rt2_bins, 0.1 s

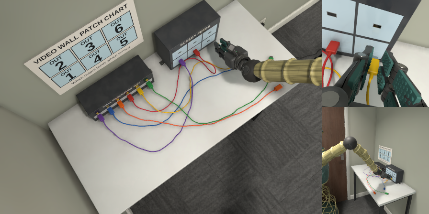R 921 -450 90, 87 -7 -48, -7 -100 0, 19. Base. Camera 478 51 1185, 31 -11 -94, -54 -83 -8

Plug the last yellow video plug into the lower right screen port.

0 132 130 124 128 127 134 255 128 128 128
